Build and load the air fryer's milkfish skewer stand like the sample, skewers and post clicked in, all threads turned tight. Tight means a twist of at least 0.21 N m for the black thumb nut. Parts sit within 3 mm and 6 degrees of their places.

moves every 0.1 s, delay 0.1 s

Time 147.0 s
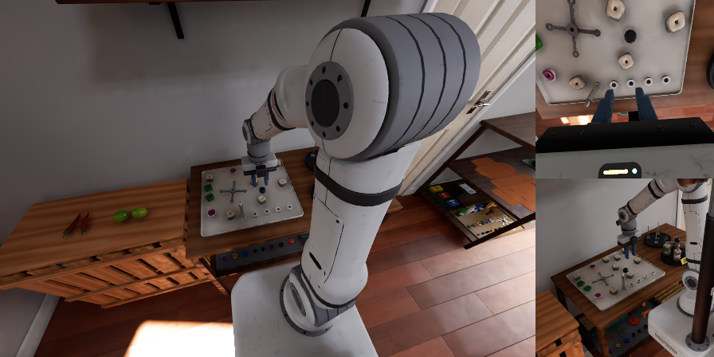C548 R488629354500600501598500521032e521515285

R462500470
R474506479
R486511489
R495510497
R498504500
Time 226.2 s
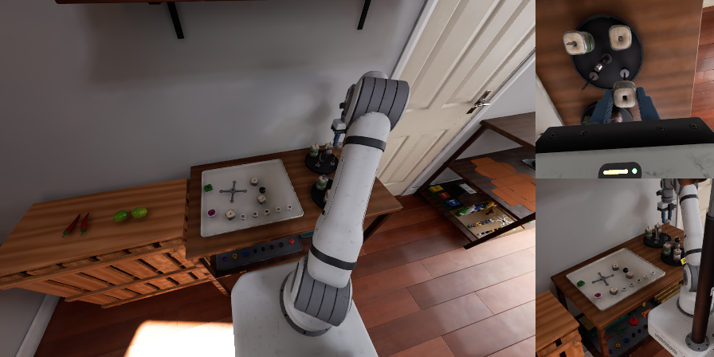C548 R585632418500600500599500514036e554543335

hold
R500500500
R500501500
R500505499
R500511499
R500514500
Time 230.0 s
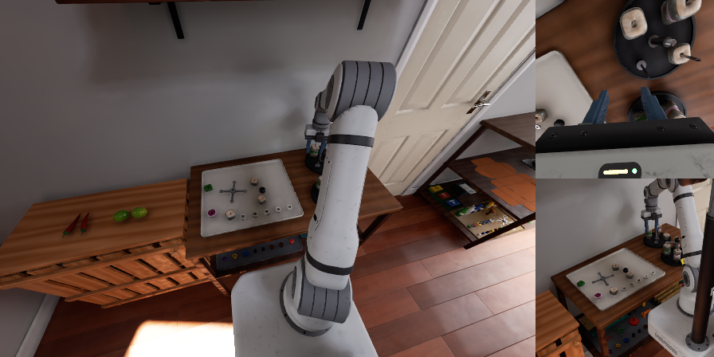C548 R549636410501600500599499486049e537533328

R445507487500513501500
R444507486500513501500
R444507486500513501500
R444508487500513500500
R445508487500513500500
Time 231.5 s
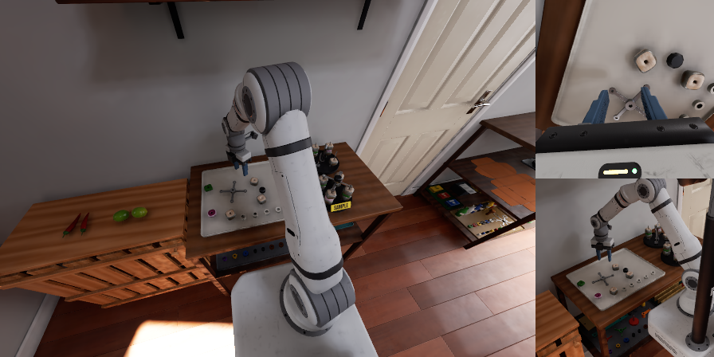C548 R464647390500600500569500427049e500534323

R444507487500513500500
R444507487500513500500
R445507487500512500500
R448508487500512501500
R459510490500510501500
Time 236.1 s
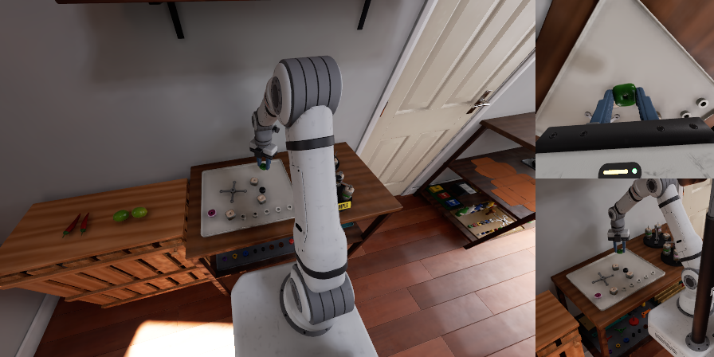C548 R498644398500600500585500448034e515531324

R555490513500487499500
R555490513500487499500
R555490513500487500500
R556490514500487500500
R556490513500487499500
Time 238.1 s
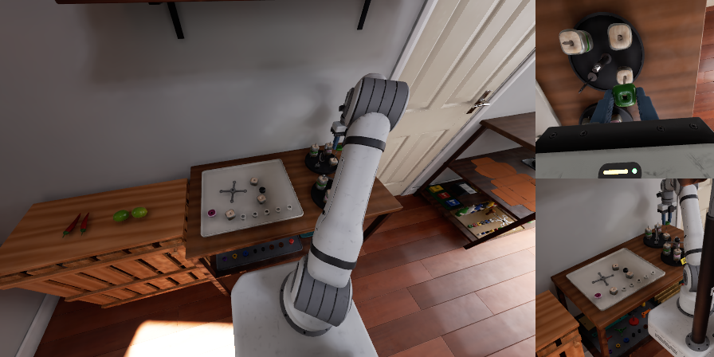C548 R585634418500600500599500514034e554543336

R500501500
R500506500
R499511501
R499515501
R499517500
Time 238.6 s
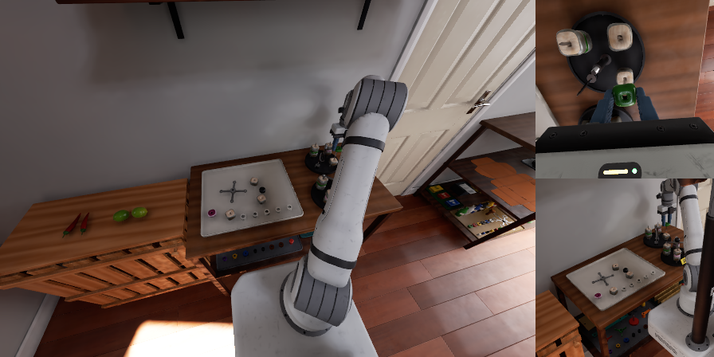C548 R584638418500600500599500514034e554544337

R500522499
R500527500
R500527500
R500522500
R500516500
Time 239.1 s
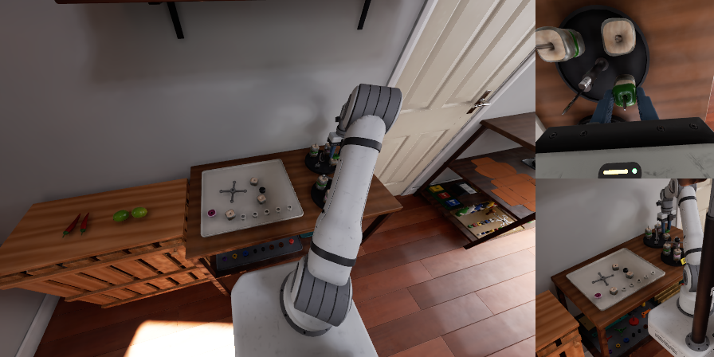C548 R584649418500600500599500514034e555547340

R500510500
R500505500
hold
hold
R500501500500500500517
hold
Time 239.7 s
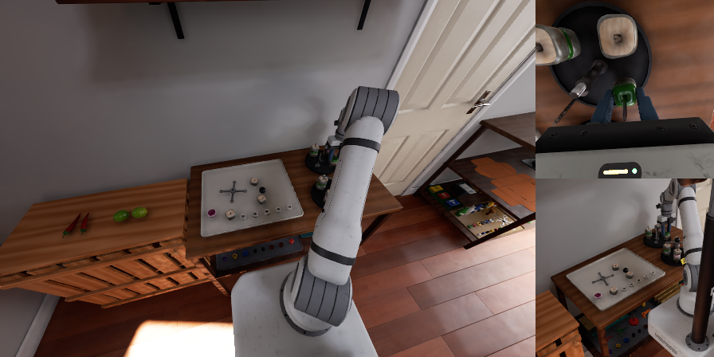C548 R584653418500600500599500514034e556549341

hold
hold
hold
hold
R500493500
R500482500
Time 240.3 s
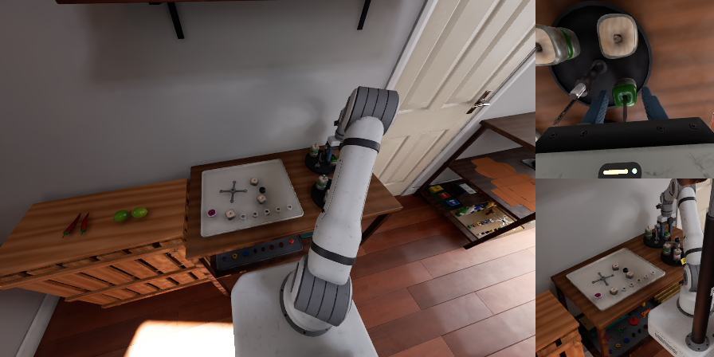C548 R584653418500600500599500514051e556549341

R499467499
R497455499
R485456495500501500500
R467469490500503500500
R451486486500505500500
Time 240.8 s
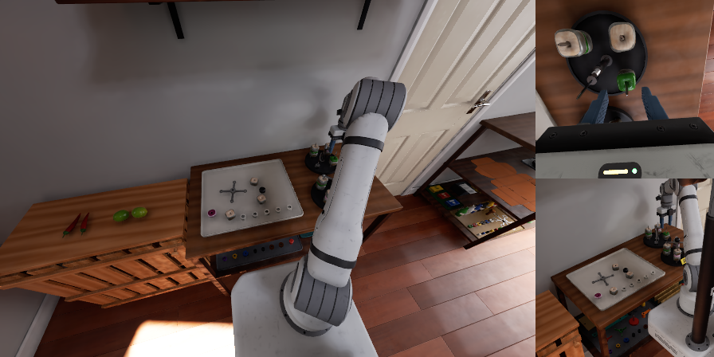C548 R580636417500600500599500513051e550540334

R445498485500506500500
R445504484499506500500
R445508484500507500500
R445510485500507500500
R445511484500506501500
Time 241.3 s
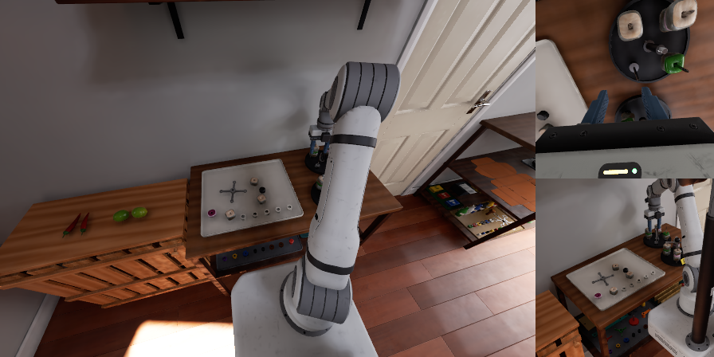C548 R556635410501600500600499504051e540534328

R445511485500505501500
R445511484500506501500
R445511485500506500500
R446511484499506500500
R446511485500506500500
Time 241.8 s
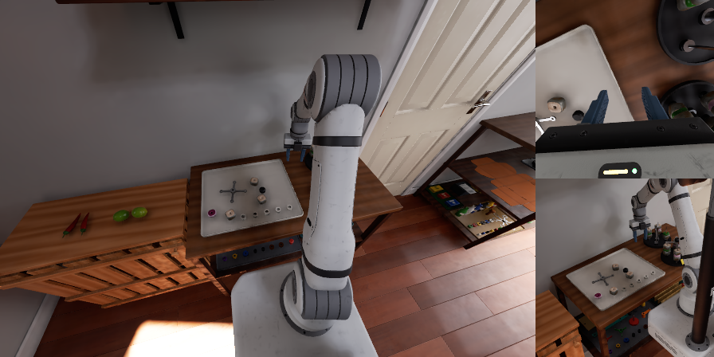C548 R529641403500600501600500493051e529530325

R446511484500506501500
R445511485500506501500
R445511485500506501500
R446511485500506500500
R449511485500505500500
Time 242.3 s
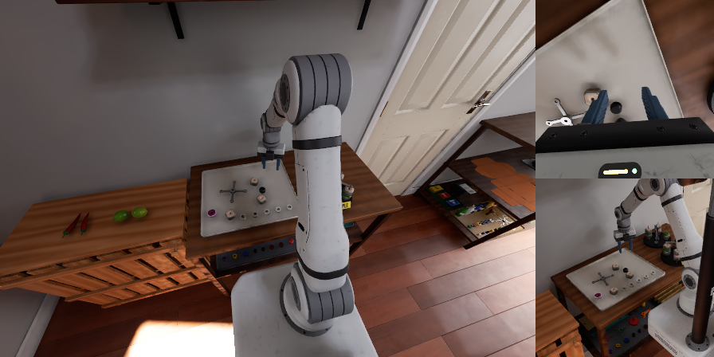C548 R498647394500600500598500482051e514530323

R459513488500504501500
R475516493500503501500
R490515497
R497508500
hold
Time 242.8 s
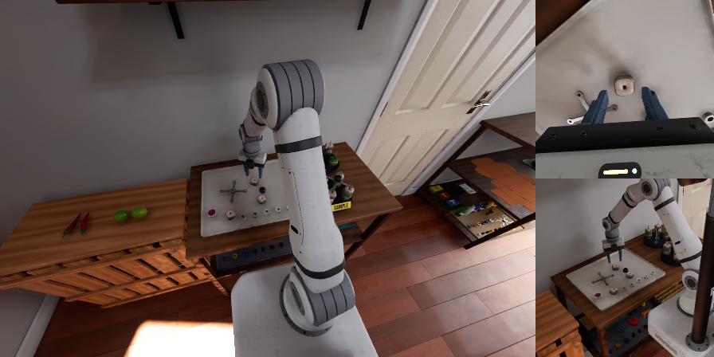C548 R484654390500600500597500476051e508533325

R500499500
hold
R501501500500500500494
R500507500
R500513499
R500516499
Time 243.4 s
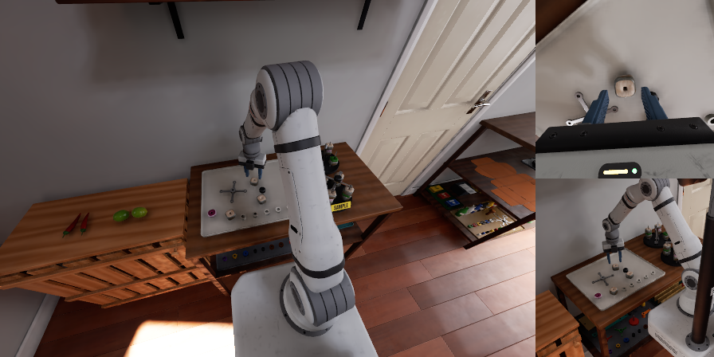C548 R484656390500600500597500476045e508534326

R501515499
R501513500
R500511500
hold
hold
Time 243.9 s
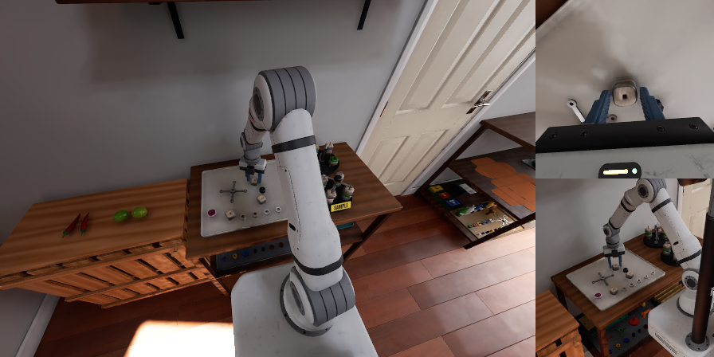C548 R484662390500600500597500476045e507536329

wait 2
R500500500
R500500500500500500497
R500500500500500500496
hold
R500500500500500500497
hold
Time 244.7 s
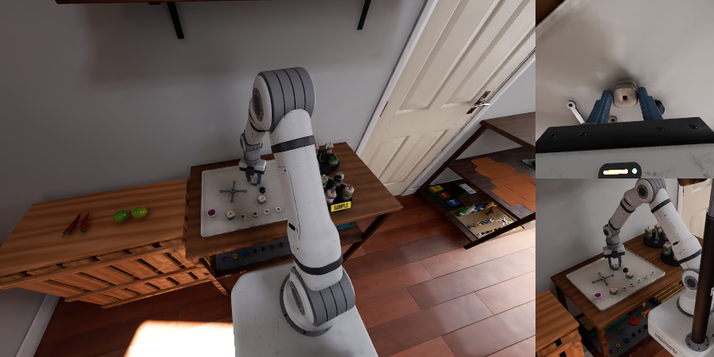C548 R484663390500600500597500476041e507537329

R500500500500500500497
hold
hold
R501493500
R502481500
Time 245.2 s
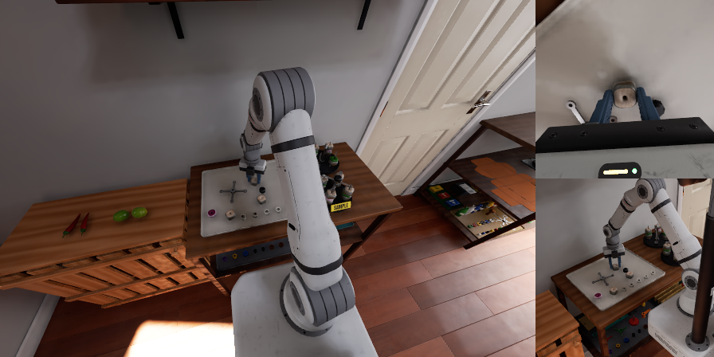C548 R484663390500600500597500476036e507537329

R513472503500499500500
R530471508500497500500
R545475513499495500500
R553478515500494500500
R555481515500494500500
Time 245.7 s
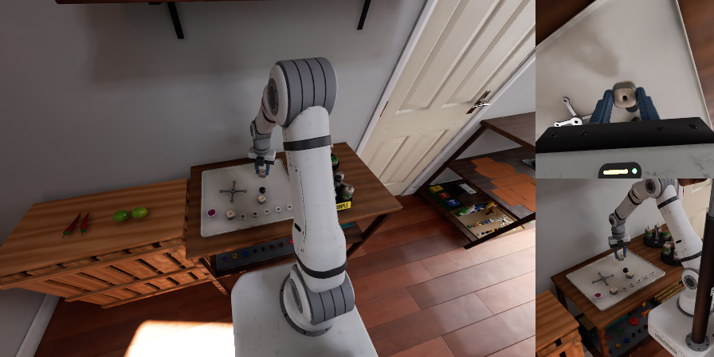C548 R497651394500600500598500481036e513532325

R556482515500494500500
R556483516500494500500
R556483516500493499500
R556483516500493499500
R556483516500494499500
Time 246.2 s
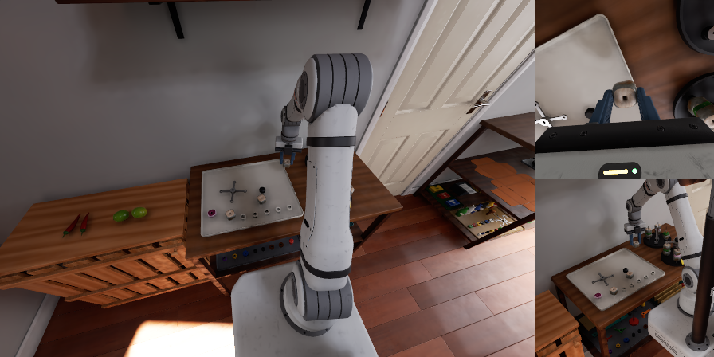C548 R525642401500600500600500492036e526530324

R556483516500494500500
R556483515500494500500
R556484515500494500500
R556485516500494499500
R556486516500494499500
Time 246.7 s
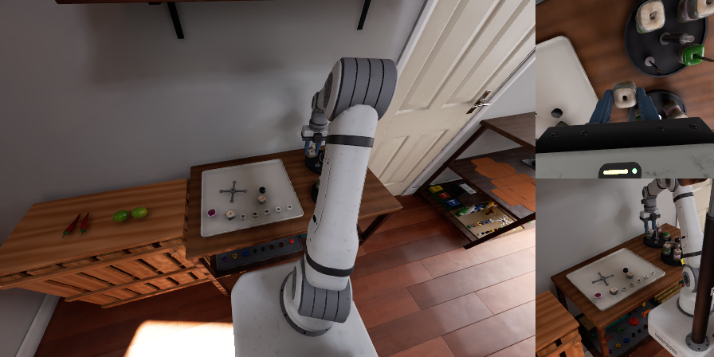C548 R553633409499600500600501503036e538532327

R557487516500494499500
R555489516500494500500
R552492515500494500500
R541500512501495500500
R525510507
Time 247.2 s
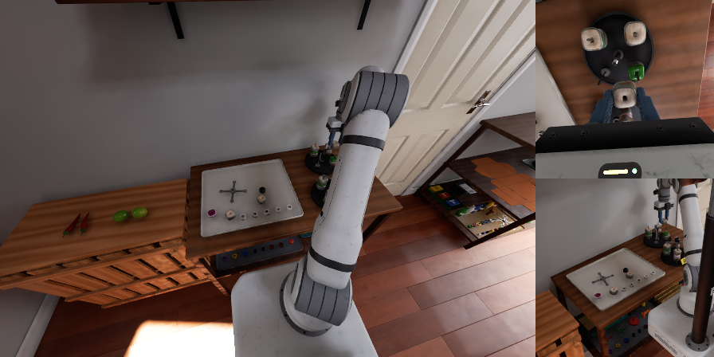C548 R580628417499600499599501513036e550539333

R510514503
hold
hold
R500500499
hold
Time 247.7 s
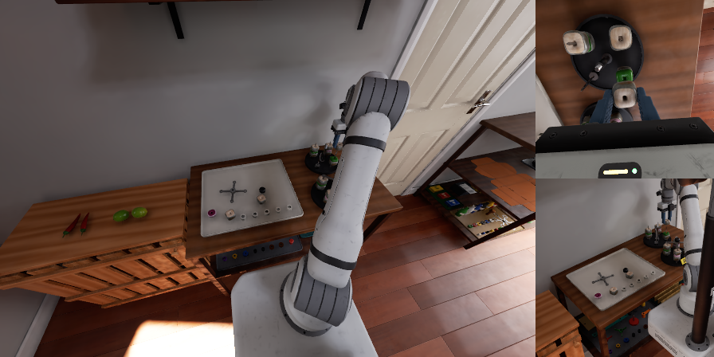C548 R585632418500600500599500515036e554542335

R500501500
R500504500
R499510499
R499514499
R500515500
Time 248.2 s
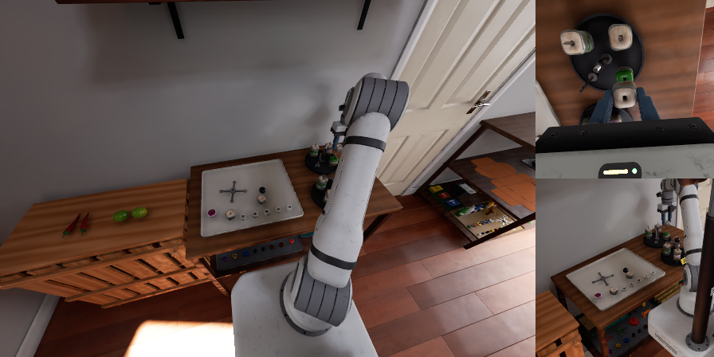C548 R584635418500600500599500515036e554543336

R500517500
R500521500
R500521500
R500518500
R500512500
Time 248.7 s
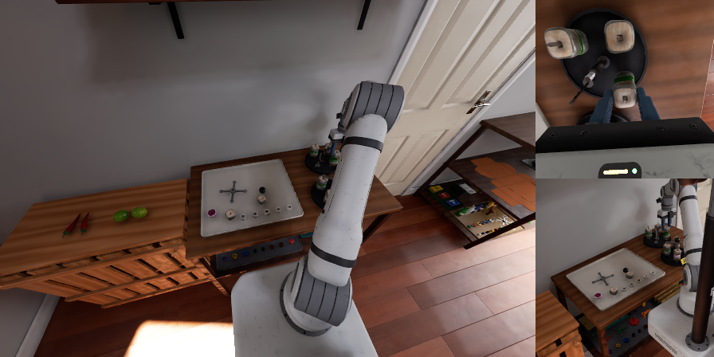C548 R584644418500600500599500515036e555546338

R500508499
R500504500
hold
R500500500
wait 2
R500500500499500500515
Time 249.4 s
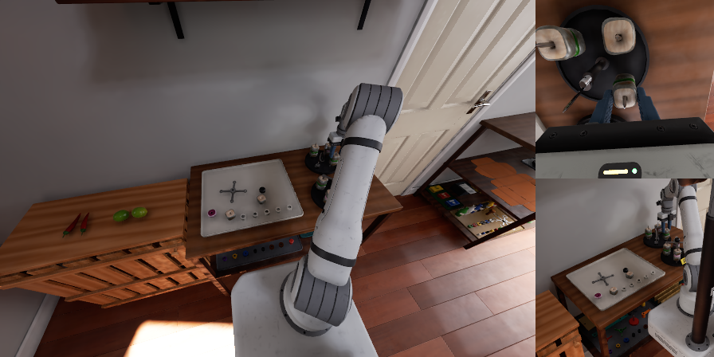C548 R584647418500600500599500515036e555547339

hold
hold
hold
hold
hold
R500494500
